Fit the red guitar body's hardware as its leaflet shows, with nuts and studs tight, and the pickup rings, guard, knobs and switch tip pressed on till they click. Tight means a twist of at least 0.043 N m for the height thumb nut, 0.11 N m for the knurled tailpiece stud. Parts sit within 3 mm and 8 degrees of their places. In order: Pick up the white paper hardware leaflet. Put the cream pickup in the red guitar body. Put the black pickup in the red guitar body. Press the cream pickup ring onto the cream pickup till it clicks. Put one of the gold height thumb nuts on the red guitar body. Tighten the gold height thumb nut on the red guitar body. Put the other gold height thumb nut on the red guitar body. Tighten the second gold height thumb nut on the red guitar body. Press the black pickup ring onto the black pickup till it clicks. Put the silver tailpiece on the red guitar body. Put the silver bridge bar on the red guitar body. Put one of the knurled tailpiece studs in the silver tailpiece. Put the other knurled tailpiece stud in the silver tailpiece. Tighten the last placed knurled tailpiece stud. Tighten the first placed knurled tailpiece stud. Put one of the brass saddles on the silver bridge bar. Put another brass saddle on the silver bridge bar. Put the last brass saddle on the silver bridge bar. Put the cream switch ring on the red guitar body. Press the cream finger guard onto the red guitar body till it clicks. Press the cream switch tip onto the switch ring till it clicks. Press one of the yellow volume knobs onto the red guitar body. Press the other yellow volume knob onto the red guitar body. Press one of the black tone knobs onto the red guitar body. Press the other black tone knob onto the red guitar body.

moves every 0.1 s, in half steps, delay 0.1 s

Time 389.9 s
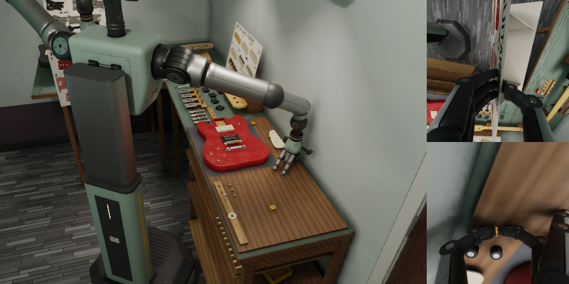C536 R599778594499600499431499428007t500485628i523599632m500510630r477603629e555663552 L351681702497600506459493591000t500509644i523494646m500494646r477494646e299601649

Rm500495500
Rt500499500m500499500
Rt500501499i500502498m500497498r500497503
Ri500498501m500495497r500494505
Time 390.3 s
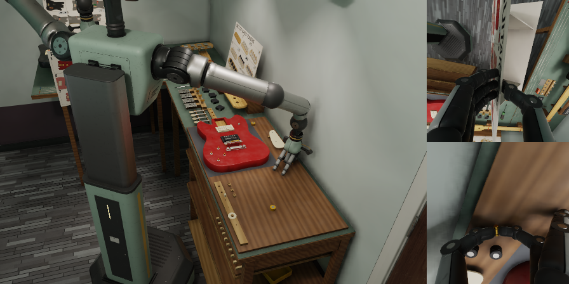C536 R599778594499600499431499428004t500486629i523599632m500508631r477603629e555663552 L351681702497600506459493591000t500509644i523494646m500494646r477494646e299601649

Rt500503499i500496503r500494505
Ri500495504r500494505
Ri500495504r500494505
R498500501
